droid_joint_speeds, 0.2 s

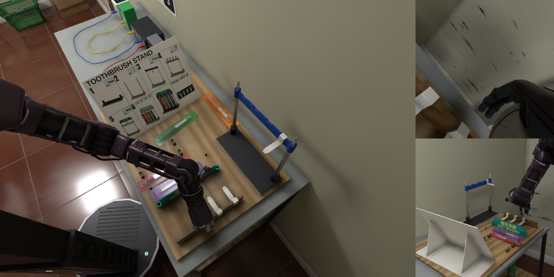R joints 17 17 117 74 -59 -59 44, -56 -545 99, -14 16 -98, -86 -50 4, 40, tips 13 13 104, 20 66 105, 6 65 105, -9 34 55, -18 33 50. Torso joints 923. Base. Camera -221 -584 893, 52 0 -86, -6 -100 -4

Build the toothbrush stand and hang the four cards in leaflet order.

[-0.05, 0.01, 0.01, -0.18, -0.03, 0.08, 0.14, 0.53, 0.000, 0.014, -0.001, -0.002, -0.017, 0.002, 0.000, -0.016, -0.002, 0.000, 0.000, 0.000, 0.000, 0.000, 0.000, 0.000, 0.000, 0.000, 0.00]
